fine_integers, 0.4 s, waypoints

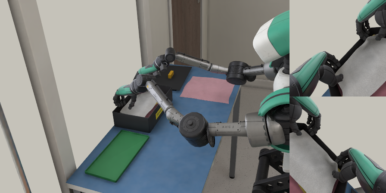R 750 -199 85, 20 6 -98, 94 26 21, 26, tips 15 26 124, 21 68 125, 4 67 125, -12 68 122, -28 70 109. L 754 -24 90, 22 -5 -98, -93 29 -22, 26, tips 15 -26 124, 21 -67 125, 4 -68 125, -13 -67 121, -27 -69 110. Base. Camera 111 1100 849, 38 -78 -49, -92 -40 -8
74982,-19911,8531,18212,23920,2587,2618,1475,2622,12445,2104,6776,12537,397,6704,12519,-1237,6811,12179,-2770,6980,10938,75391,-2405,9008,-17780,24008,-2582,2639,1487,-2627,12404,2097,-6746,12517,385,-6786,12540,-1283,-6747,12136,-2721,-6937,10958,0,0,0

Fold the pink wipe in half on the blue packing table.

73316,-19801,15230,18262,24184,2152,2600,1441,2553,12431,2108,6836,12543,394,6695,12522,-1240,6834,12177,-2764,7000,10939,73582,-2478,15789,-18001,24189,-2225,2662,1481,-2556,12444,2109,-6725,12533,413,-6863,12469,-1273,-6695,12165,-2716,-6957,10959,-1,4,-1
